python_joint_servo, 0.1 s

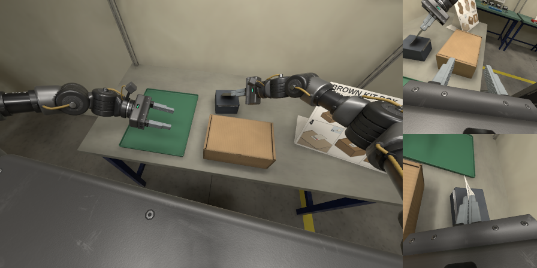R joints 71 18 -88 60 -30 17 14, 691 -3 155, 25 78 -57, 79 18 59, 0. L joints 63 72 -92 120 -13 22 56, 427 209 239, 17 -92 -34, -98 -19 0, 61. Torso joints 879. Base. Head 14 59. Camera 116 16 699, 51 12 -85, 23 -97 0
right.servo_j([1.236, 0.307, -1.540, 1.045, -0.526, 0.291, 0.241])
right.gripper.move(0.000)
left.servo_j([1.106, 1.258, -1.612, 2.101, -0.220, 0.389, 0.982])
left.gripper.move(0.061)
torso.move(0.879)
base.move(0.000, 0.000, 0.000)
head.move(0.237, 1.022)

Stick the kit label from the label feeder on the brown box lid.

right.servo_j([1.292, 0.339, -1.522, 1.128, -0.569, 0.263, 0.297])
left.servo_j([1.106, 1.258, -1.611, 2.102, -0.220, 0.388, 0.982])
head.move(0.235, 1.022)
